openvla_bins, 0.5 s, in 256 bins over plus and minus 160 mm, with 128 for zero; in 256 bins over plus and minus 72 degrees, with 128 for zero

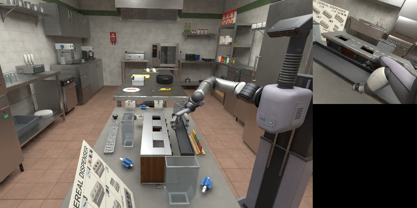R 130 129 928, -4 98 -20, -100 -5 -4, 52, tips 12 8 105, 20 73 105, 5 73 105, -9 37 47. Base. Camera 563, 2 -94 -33

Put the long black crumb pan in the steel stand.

125 138 131 128 128 128 116 128 128 128 128 128 128 128 128 128 128 128 128 128 128 128
